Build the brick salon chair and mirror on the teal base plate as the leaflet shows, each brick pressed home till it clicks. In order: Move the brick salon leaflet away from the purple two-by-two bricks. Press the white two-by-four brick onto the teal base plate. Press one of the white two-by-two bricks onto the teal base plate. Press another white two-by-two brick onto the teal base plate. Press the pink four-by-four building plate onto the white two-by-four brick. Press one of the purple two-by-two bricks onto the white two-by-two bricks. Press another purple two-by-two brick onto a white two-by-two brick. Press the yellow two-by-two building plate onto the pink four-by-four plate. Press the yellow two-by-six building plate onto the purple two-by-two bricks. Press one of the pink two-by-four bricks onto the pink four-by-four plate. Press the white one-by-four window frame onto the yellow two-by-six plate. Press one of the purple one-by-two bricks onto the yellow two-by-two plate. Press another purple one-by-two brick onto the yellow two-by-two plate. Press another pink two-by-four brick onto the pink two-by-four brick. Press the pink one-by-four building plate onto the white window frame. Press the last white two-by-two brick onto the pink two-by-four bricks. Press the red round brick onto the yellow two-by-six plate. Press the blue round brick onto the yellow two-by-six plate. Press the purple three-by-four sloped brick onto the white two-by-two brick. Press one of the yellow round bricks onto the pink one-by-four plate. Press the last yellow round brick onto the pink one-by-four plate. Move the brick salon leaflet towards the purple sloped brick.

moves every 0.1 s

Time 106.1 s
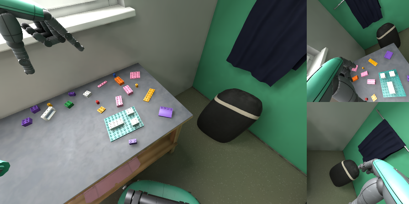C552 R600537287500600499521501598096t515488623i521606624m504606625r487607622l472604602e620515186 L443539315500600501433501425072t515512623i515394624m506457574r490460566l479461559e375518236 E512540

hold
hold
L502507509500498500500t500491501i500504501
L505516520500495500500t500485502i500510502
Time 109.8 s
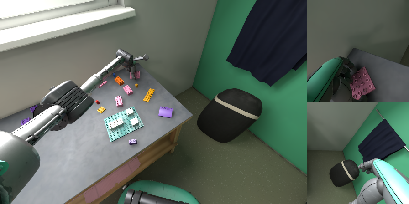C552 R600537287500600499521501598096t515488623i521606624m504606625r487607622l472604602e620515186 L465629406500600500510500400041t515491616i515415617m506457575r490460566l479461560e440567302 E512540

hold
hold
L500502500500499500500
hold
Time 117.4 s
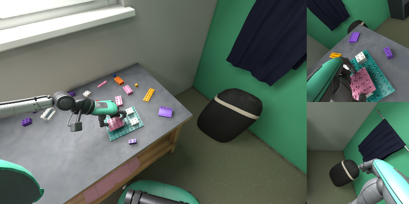C552 R600537287500600499521501598096t515488623i521606624m504606625r487607622l472604602e620515186 L452622316501600496410499456036t516489611i515420612m506455563r490457556l478459551e376536257 E512540

Lt500493499i501507499
L499501499t500502500i500500501
L499500499t500503502i500499503
L500499499t500504504i500498504
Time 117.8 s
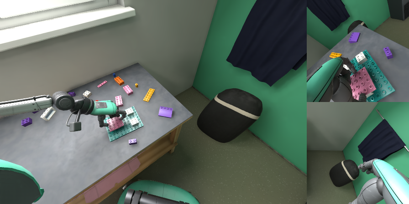C552 R600537287500600499521501598096t515488623i521606624m504606625r487607622l472604602e620515186 L452622316502600496410500456037t516489612i515420613m506455563r490457556l478459551e376536257 E512540

L500497500t500503504i500497505
L500496500t500502504i500497505
L500496500t500501502
L500495500t500501502m500501504r500502502l500501501
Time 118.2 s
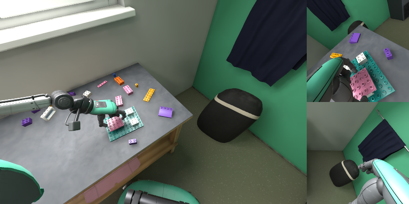C552 R600537287500600499521501598096t515488623i521606624m504606625r487607622l472604602e620515186 L452621316501600496410499456043t516493617i515415620m506455563r490457556l478459551e376535256 E512540

L500490500t499500501i500499500m500502507r500501504l501502505
L500485500m500502508l500501504
L500483500m500500506r500501506l501501503
L500484499m500499504l500500502
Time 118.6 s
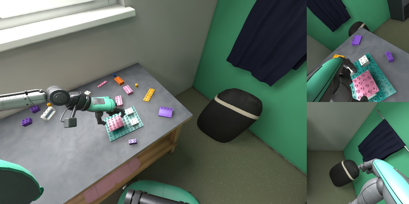C552 R600537287500600499521501598096t515488623i521606624m504606625r487607622l472604602e620515186 L452615316501600496410499456042t515493618i515414620m506457571r490459561l478460555e376531255 E512540

L500490500m500499503r500501505
Lr500500502l500500502
Lr500500502
Ll501500502
Li500499500
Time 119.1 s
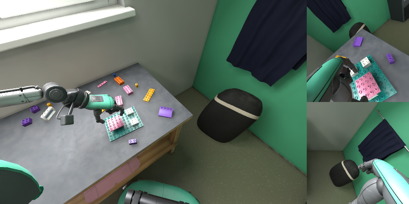C552 R600537287500600499521501598096t515488623i521606624m504606625r487607622l472604602e620515186 L452612316501600496410499456043t515493618i515414620m506456574r490460566l479461558e376529255 E512540

Lt500502502i500497502
Lt501506504i500490504l500501501
Lt499513505i500485504
Lt499515503i500488503l500500501
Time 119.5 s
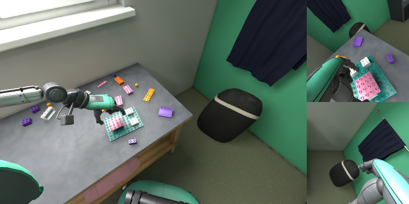C552 R600537287500600499521501598096t515488623i521606624m504606625r487607622l472604602e620515186 L452612316501600496410499456055t516500622i515403624m506456574r490460566l479461559e376530255 E512540

Lt499512501i500493501
Lt501506499i500496499
Lt500502499
hold
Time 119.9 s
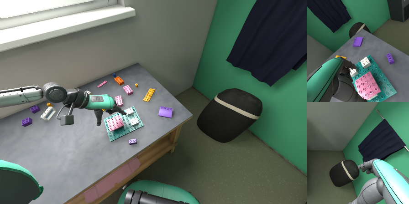C552 R600537287500600499521501598096t515488623i521606624m504606625r487607622l472604602e620515186 L452612316501600496410499456070t515512623i515398625m506456574r490460566l479461560e376530255 E512540

hold
L489499500500496500500t500491502i500505501
L477499501500490500500t500486502i500511501
L465499501500485500500t500486502
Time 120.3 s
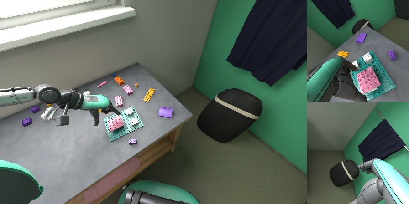C552 R600537287500600499521501598096t515488623i521606624m504606625r487607622l472604602e620515186 L446612316502600496415499447056t515502624i515407627m506456574r490460566l479461560e376524253 E512540

L458499501500482500500i500505499
L453499502501480501500i500506499
L452499502501479501500t500499498i500509499
L451499502500479501500t500494499i500510500
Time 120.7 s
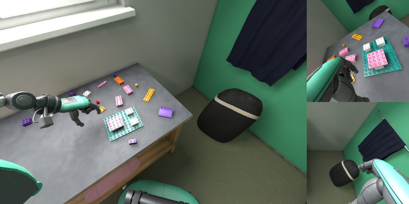C552 R600537287500600499521501598096t515488623i521606624m504606625r487607622l472604602e620515186 L428612317502600497432500427045t515496625i515415626m506456574r490460566l479461560e377511245 E512540

L451498502500479501500t500492499i500509500
L451498502500479501500t500490500i500505500
L451499502500480501500t500498500i500504500
L451499502500480501500t501486498i501516497m500500498r500499498l500500498
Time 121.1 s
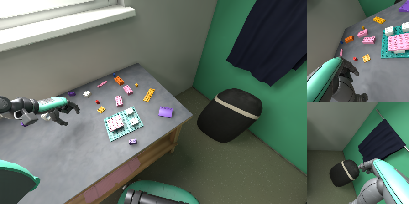C552 R600537287500600499521501598096t515488623i521606624m504606625r487607622l472604602e620515186 L404611318503600498461499408031t515487625i515424625m506456574r490460566l479461560e379507238 E512540

L451499502500479501500t500498500i500501500m500501500r499500500l501500500
L452499502500479501500i500498500m500500501
L452498502500479501500t500502501i500492501r500500501l500500501
L452499501500479501500i500497500
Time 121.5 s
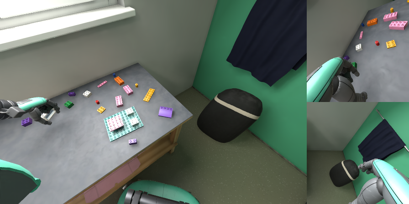C552 R600537287500600499521501598096t515488623i521606624m504606625r487607622l472604602e620515186 L383611319503600499492499400028t515483625i515425625m506456575r490460566l479461560e380503236 E512540

L451499501500479502500
L451499502500479502500
L452498502500479501500
L452498502500479501500
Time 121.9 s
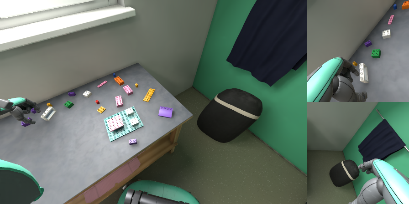C552 R600537287500600499521501598096t515488623i521606624m504606625r487607622l472604602e620515186 L362610320502600499524499403027t515482625i515424625m506456575r490460566l479461560e382500242 E512540

L451499502500479501500
L453502502500480501500
L457505501500481501500
L467510501500485502500
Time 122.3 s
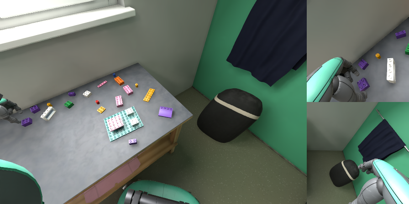C552 R600537287500600499521501598096t515488623i521606624m504606625r487607622l472604602e620515186 L342612321501600500551499414027t515482625i515424625m506456575r490460566l479461560e383501251 E512540

L479514501500491501500
L490511500500496501500
hold
hold
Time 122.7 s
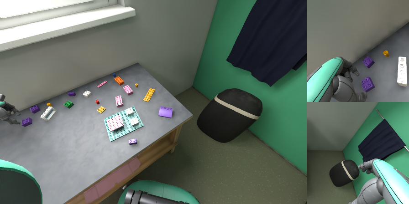C552 R600537287500600499521501598096t515488623i521606624m504606625r487607622l472604602e620515186 L338615321500600500556500417027t515482625i515424625m506456575r490460566l479461560e383504256 E512540

L501499499500500500500
L500500500
hold
L500502500
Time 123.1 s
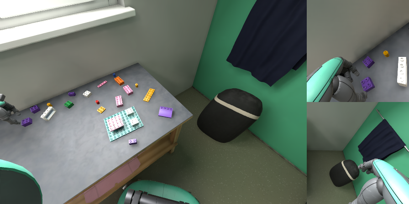C552 R600537287500600499521501598096t515488623i521606624m504606625r487607622l472604602e620515186 L338615321500600500556500417027t515482625i515424625m506456575r490460566l479461560e383504256 E512540

L500510501
L500518503
L499521502500499500500
L499519501
